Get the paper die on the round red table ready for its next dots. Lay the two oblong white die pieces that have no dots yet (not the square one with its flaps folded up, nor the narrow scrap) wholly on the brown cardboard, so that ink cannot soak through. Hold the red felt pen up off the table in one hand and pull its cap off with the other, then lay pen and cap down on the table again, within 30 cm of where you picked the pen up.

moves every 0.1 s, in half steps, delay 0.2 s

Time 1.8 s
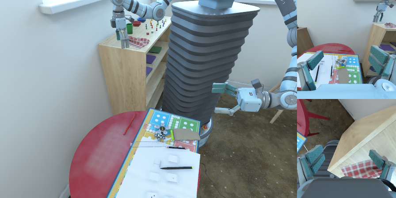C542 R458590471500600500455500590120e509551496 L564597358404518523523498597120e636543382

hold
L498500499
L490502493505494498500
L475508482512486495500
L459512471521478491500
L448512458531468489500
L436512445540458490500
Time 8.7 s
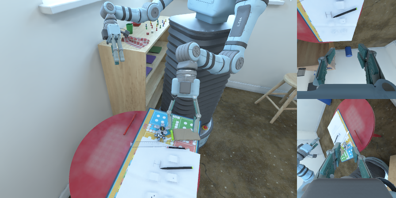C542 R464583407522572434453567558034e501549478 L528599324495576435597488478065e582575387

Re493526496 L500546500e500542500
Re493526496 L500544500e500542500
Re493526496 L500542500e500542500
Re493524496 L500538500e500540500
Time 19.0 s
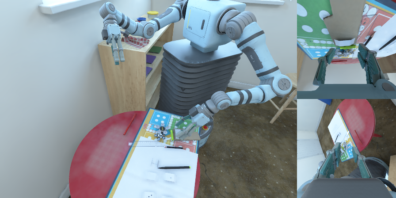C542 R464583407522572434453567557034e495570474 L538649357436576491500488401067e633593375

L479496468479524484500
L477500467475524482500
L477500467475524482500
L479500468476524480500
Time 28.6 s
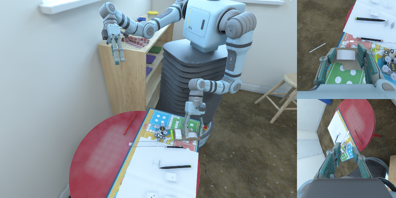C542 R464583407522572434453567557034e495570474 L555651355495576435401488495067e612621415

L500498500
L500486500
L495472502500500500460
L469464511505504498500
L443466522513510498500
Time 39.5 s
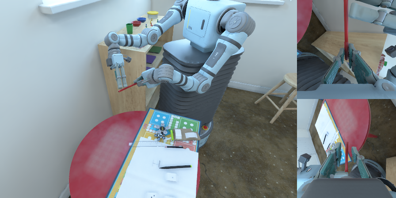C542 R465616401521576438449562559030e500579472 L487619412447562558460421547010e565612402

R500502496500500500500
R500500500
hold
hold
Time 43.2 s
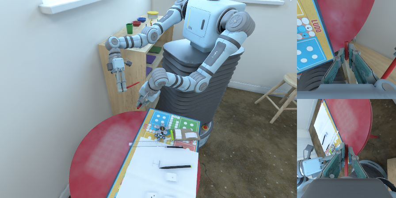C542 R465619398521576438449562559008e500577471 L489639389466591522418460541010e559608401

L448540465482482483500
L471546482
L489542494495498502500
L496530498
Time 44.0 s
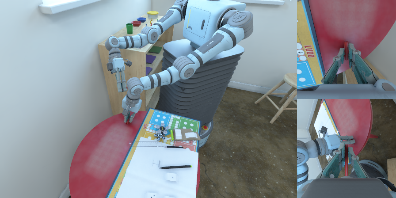C542 R465619398521576438449562559008e500577471 L475655378481598504407481531010e540588399

hold
L500500500500500500511
hold
hold
L502502501
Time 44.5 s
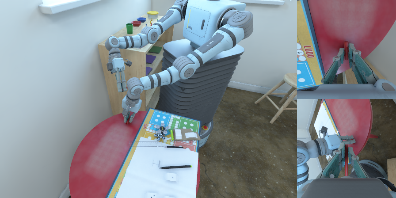C542 R465619398521576438449562559008e500577471 L474655378481598504407481531016e540588399

L502492501
L502476501
L507452504503502504506
L522432510508510511500
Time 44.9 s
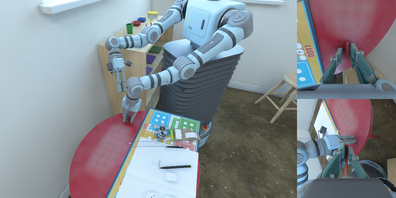C542 R465620398521576438449562559008e500577471 L475653378481598504407481531022e540588399

L537428515513516518500
L543432521518522521500
L544436524521524525500
L540442524521524525500
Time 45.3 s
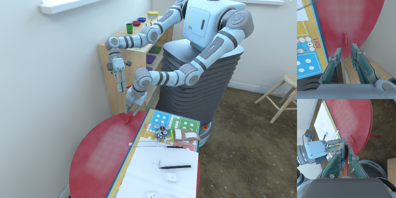C542 R465619398521576438449562559008e500577471 L480639381471595512412469537027e548598400

L532446529520524522500
L520448534520526522500
L508450536521526525500
L497452539522524526500
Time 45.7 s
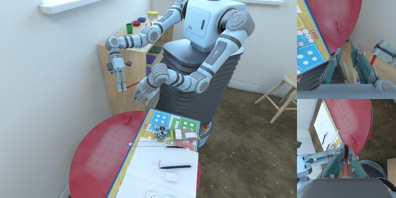C542 R465619398521576438449562559008e500577471 L488627387458586529427449545027e559605395

L492456541521524525500
L489458542520524527500
L490464535517520523500
L493472526514514517500
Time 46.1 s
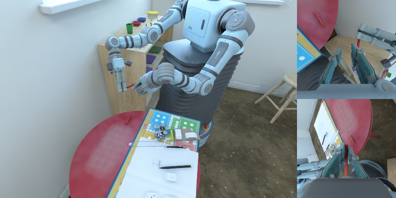C542 R465619398521576438449562559008e500577471 L487617395450572548447430548027e562606391

L496484516509508509500
hold
L499498502
L500498500
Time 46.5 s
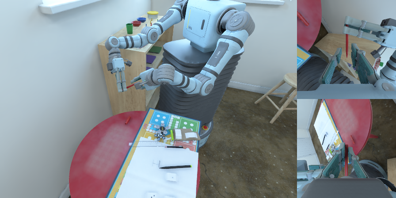C542 R465619398521576438449562559008e500577471 L486612400447562558459422547027e563605390

hold
L495504502
L485512508
L476518514
L467524519
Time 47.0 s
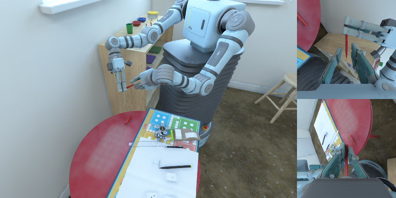C542 R465619398521576438449562559008e500577471 L485613400447562558459422547027e563605391

L470524518499500502500
L480520516
L490512510
L497504505
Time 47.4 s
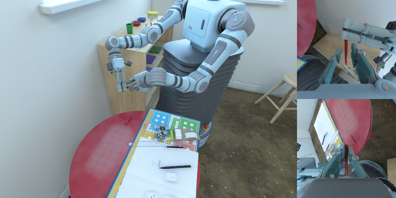C542 R465619398521576438449562559008e500577471 L479618404448562559460421547027e558605395

hold
L500500500
hold
L500500500500500500472
hold
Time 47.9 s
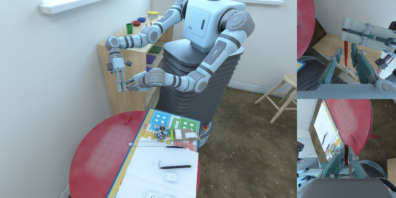C542 R465619398521576438449562559008e500577471 L478619405447562558460421547027e558605397

hold
hold
hold
hold
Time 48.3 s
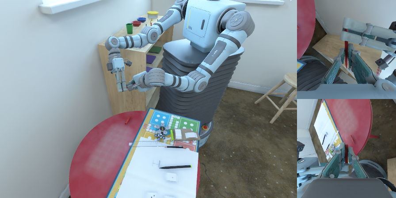C542 R465619398521576438449562559008e500577471 L478619405447562558460422547008e558605397

hold
hold
R502500501500500500524
hold
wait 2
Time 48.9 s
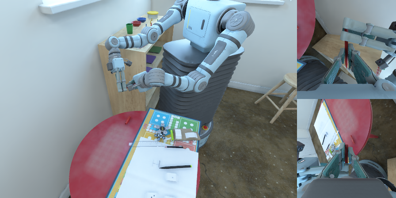C542 R465619398521576438449562559011e500577471 L478619405447562558460421547008e558605397

hold
hold
R499492502
R498480508
R494458515 L500502496499498497500
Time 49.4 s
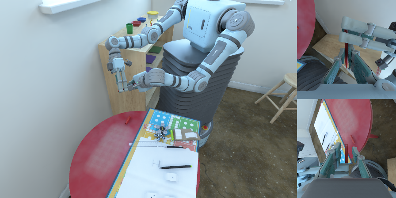C542 R465619398521576438449562559032e500577471 L478619405447562558460421547008e558605397

R493432526 L500506491497496494500
R490416531 L503516481492492489500
R491410534 L505526469488488484500
R492424527 L505530462485484478500
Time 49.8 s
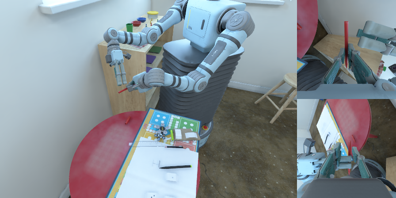C542 R464608402520576438449562560032e500578472 L478620403448564556456423547008e557605397

R494446520 L505534457482480474500
R496470512 L506536455481480476500
L506536455481482476500
L504536454480482473500
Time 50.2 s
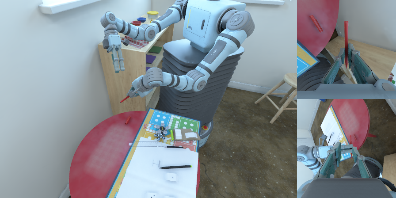C542 R462595407520576438449562560032e496574474 L479626396453576545441435548008e556603396

L504536454480480473500
L507534454479480475500
L508534456479480475500
R502498501500500500532 L506534455479480475500
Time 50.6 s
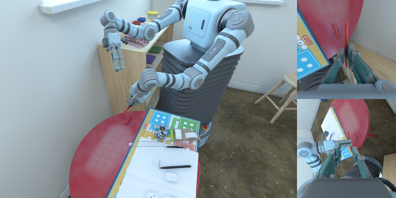C542 R462593408521576438449562559032e496573474 L480635385465590527422456545008e552600396

L506534455481482476500
R500500500 L507534458481482476500
L505538457481482476500
L504542468484486483500
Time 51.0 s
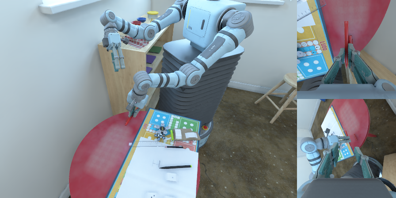C542 R462593408521576438449562559055e496574474 L482643375480597511410478538008e547595396

L502546483
L500540496496498500500
L500528500
L500514500
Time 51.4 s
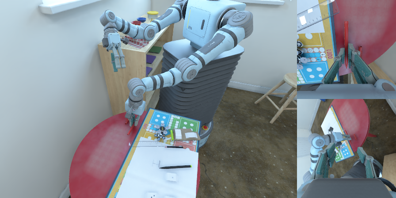C542 R462593408521576438449562559064e496573474 L483651370491600502406491532008e542588395

L500504500500500500500
hold
L500500500
hold
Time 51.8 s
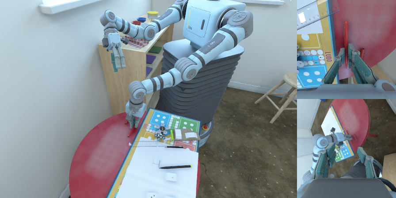C542 R462593408521576438449562559064e496573474 L483655370491600501406491532008e541587395

hold
L500498500500500500514
hold
L500498500
L500498500
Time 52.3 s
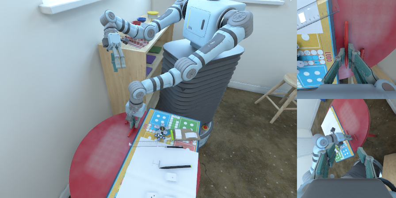C542 R462593408521576438449562559064e496573474 L483655370491600501406491532008e541587395

L500488500
L500472500499500502538
L504454502496500507500
L507442504494500515500
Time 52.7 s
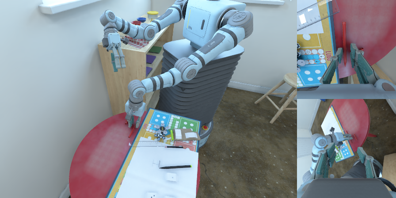C542 R462593408521576438449562559064e496573474 L482653370491600501406491532024e541587395

L511446506490500522500
L513456505488500526500
L513462505488500526500
L511466506489500524500
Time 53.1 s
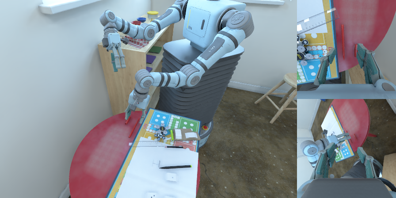C542 R462593408521576438449562559064e496573474 L484641370477597494408480533060e549598398

L509474505492500519500
L505484503496500512500
L504492502497500505500
hold
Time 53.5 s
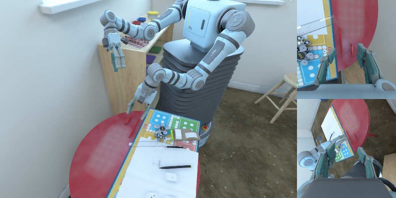C542 R462593408521576438449562559064e496573474 L486635371461591488412468535060e557607403

hold
hold
hold
hold
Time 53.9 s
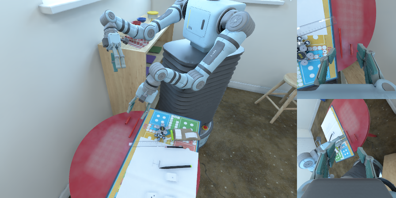C542 R462593408521576438449562559064e496573474 L486634371460591487412467535060e558608403

hold
hold
hold
hold
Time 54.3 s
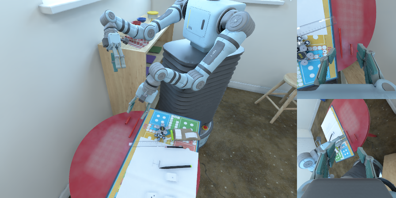C542 R462593408521576438449562559064e496573474 L487634371460591487412467535060e558608403

hold
hold
hold
hold
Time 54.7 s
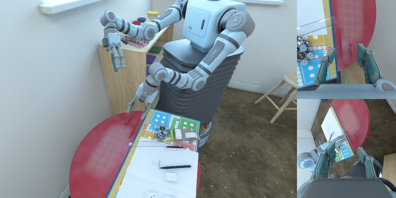C542 R462593408521576438449562559064e496573474 L486634371460591487412467535060e558608403

done
